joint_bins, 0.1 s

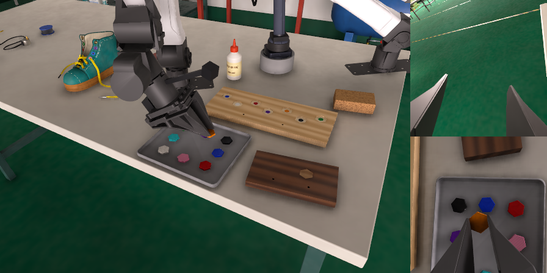R joints -12 -3 133 43 61 103, 347 -238 58, 20 45 -87, 92 -39 1, 22. L joints -62 -61 171 26 24 101, 268 323 136, 94 -18 -29, -32 -77 -56, 75. Camera 839 -259 448, -77 2 -64, 8 100 -6

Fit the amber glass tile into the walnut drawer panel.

139 136 119 123 126 130 41 128 128 128 128 128 128 255
